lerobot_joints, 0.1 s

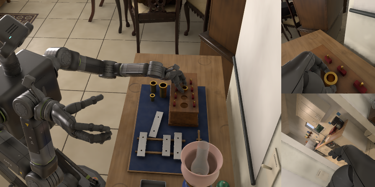R joints 75 6 -10 114 8 -97 106, 543 -138 629, 74 67 1, 67 -74 -8, 96, tips 15 -12 123, 21 106 124, 4 106 125, -13 107 122, -28 104 102. L joints 19 46 1 96 8 -86 101, 502 566 133, 53 2 -85, 6 -100 2, 17, tips 14 -25 124, 15 -68 125, 6 -45 62, -10 -43 56, -22 -41 51. Torso joints 301. Base. Camera 932 -575 1233, -38 62 -68, 87 48 -5
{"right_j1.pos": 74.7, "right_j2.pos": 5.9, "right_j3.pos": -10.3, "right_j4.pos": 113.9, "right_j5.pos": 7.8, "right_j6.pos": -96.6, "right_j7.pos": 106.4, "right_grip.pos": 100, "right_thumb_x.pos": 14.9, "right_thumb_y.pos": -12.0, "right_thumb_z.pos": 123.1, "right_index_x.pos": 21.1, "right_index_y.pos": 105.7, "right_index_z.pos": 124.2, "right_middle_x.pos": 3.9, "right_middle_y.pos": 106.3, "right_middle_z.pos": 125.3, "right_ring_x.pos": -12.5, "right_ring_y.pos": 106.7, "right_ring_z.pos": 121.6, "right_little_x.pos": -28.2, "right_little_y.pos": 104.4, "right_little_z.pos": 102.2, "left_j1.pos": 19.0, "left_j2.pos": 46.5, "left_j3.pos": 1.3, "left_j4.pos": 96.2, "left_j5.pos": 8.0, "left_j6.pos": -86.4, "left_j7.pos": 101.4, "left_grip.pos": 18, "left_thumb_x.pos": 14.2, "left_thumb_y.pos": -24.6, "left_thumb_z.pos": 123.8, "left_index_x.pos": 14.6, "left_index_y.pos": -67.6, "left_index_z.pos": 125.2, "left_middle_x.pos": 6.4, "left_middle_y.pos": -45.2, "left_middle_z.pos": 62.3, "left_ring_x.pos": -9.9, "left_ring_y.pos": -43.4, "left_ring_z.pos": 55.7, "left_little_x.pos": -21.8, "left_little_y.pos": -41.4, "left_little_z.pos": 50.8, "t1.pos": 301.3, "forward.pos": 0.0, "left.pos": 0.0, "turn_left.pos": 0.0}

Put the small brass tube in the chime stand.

{"right_j1.pos": 74.7, "right_j2.pos": 5.9, "right_j3.pos": -10.3, "right_j4.pos": 113.9, "right_j5.pos": 7.8, "right_j6.pos": -96.6, "right_j7.pos": 106.4, "right_grip.pos": 100, "right_thumb_x.pos": 14.9, "right_thumb_y.pos": -12.0, "right_thumb_z.pos": 123.1, "right_index_x.pos": 21.1, "right_index_y.pos": 105.6, "right_index_z.pos": 124.3, "right_middle_x.pos": 3.9, "right_middle_y.pos": 106.3, "right_middle_z.pos": 125.3, "right_ring_x.pos": -12.6, "right_ring_y.pos": 106.7, "right_ring_z.pos": 121.6, "right_little_x.pos": -28.2, "right_little_y.pos": 104.3, "right_little_z.pos": 102.2, "left_j1.pos": 18.9, "left_j2.pos": 46.4, "left_j3.pos": 1.3, "left_j4.pos": 96.2, "left_j5.pos": 7.8, "left_j6.pos": -86.2, "left_j7.pos": 101.4, "left_grip.pos": 2, "left_thumb_x.pos": 15.3, "left_thumb_y.pos": -32.6, "left_thumb_z.pos": 121.8, "left_index_x.pos": 16.6, "left_index_y.pos": -58.6, "left_index_z.pos": 123.2, "left_middle_x.pos": 6.4, "left_middle_y.pos": -44.4, "left_middle_z.pos": 63.1, "left_ring_x.pos": -10.0, "left_ring_y.pos": -43.7, "left_ring_z.pos": 55.5, "left_little_x.pos": -21.4, "left_little_y.pos": -41.4, "left_little_z.pos": 50.8, "t1.pos": 301.3, "forward.pos": 0.0, "left.pos": 0.0, "turn_left.pos": 0.0}
